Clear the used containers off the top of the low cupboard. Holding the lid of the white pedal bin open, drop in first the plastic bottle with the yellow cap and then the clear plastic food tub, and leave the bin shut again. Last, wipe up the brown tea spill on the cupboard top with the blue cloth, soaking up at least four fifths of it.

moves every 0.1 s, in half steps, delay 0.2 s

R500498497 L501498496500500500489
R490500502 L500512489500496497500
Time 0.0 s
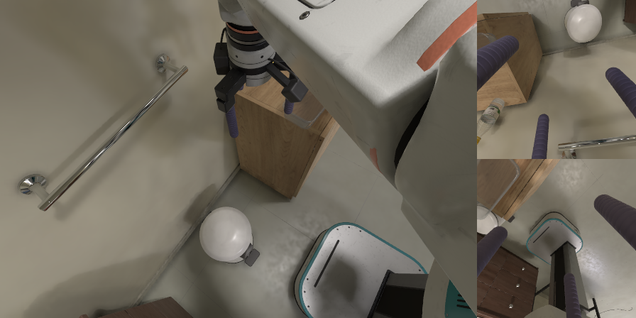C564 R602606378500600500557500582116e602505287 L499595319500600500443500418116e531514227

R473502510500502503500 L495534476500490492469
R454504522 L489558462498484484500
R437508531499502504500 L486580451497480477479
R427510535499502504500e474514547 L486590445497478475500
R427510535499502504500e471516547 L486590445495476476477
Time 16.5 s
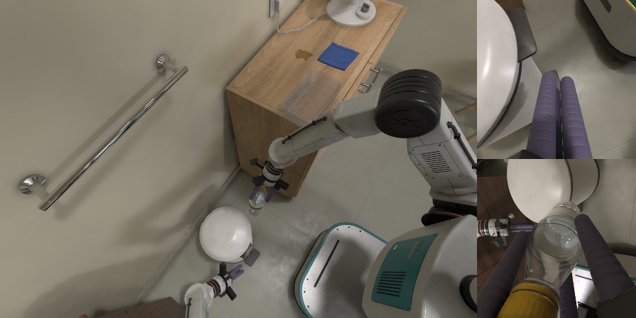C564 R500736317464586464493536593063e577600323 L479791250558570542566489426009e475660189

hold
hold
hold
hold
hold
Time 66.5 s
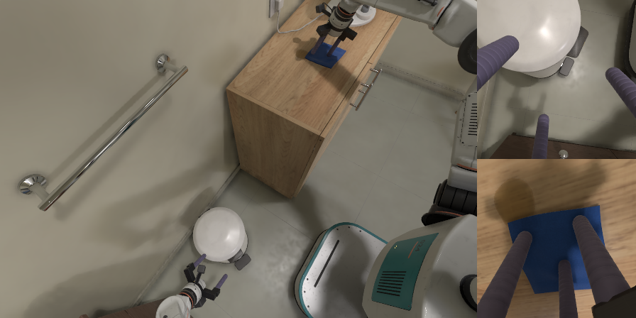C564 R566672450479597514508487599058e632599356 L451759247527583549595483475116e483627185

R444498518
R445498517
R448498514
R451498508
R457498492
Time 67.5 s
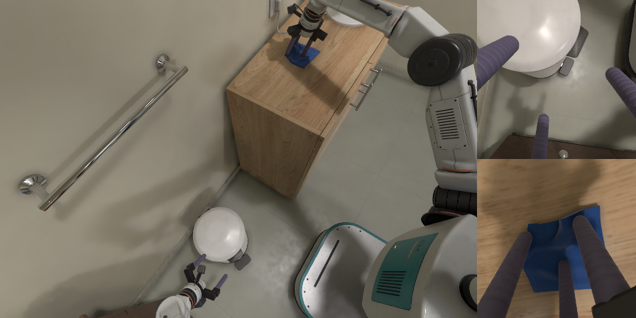C564 R542672450479597515508487599058e611608360 L451759247527583549595483475116e483627185

R558498492
R559500493
R561498495
R562498496
R562498496
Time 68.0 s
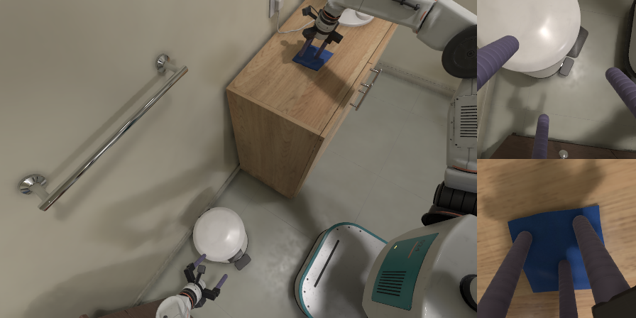C564 R556672447478596515508487599058e624599356 L451759247527583549595483475116e483627185

R561498495
R561498495
R558498495
R549498495
R537496496
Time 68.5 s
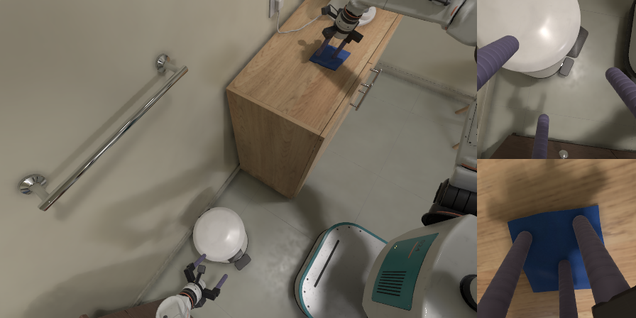C564 R573672446478596515508487599058e637596353 L451759247527583549595483475116e483627185

R520482497
R508462497499500499512
R511438491
R521426484500500500540
R538420472500500500532
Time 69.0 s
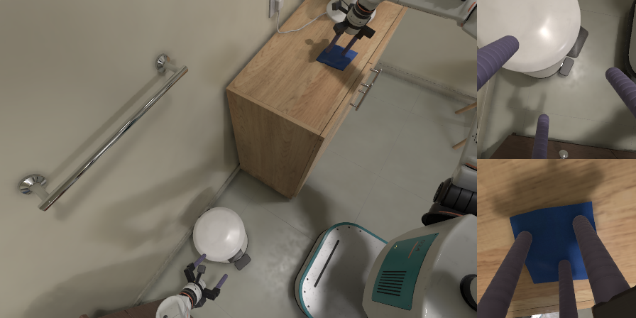C564 R580667445478597514508487599060e643594351 L451759247527583549595483475116e483627185

R549426464500500500524
R545440465e495464451
R536454474e461462448
R517472486e466480472 L500500500
hold
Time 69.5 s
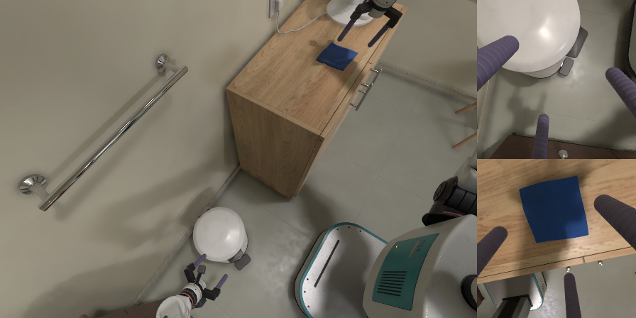C564 R590648438478596515508487599116e648586341 L451759247527583549595483475116e483627185

hold
hold
hold
hold
hold
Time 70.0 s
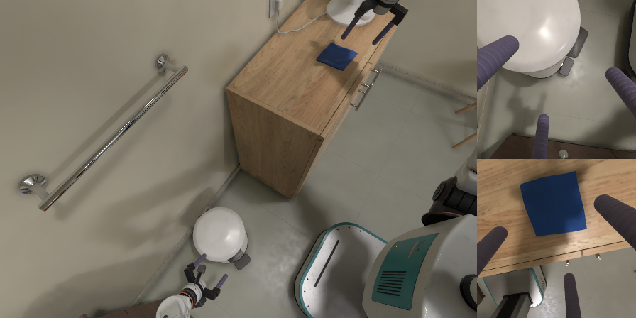C564 R591646437478597514508487599116e644583337 L451759247527583549595483475116e483627185

hold
hold
hold
hold
hold
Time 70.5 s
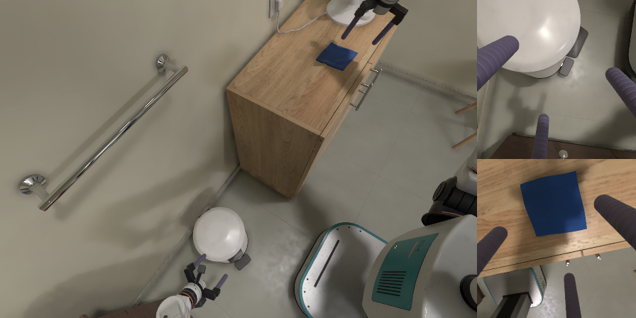C564 R591646437478597514508487599116e644583337 L451759247527583549595483475116e483627185

hold
hold
hold
hold
hold
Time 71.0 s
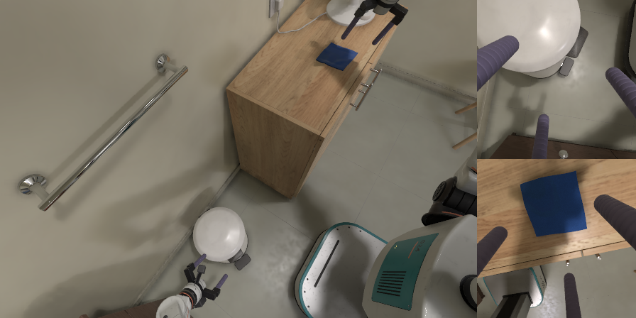C564 R591646437478597514508487599116e644583337 L451759247527583549595483475116e483627185

hold
hold
hold
hold
hold
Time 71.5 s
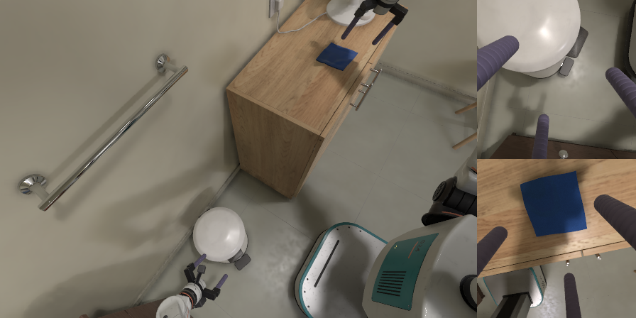C564 R591646437478597514508487599116e644583337 L451759247527583549595483475116e483627185

done
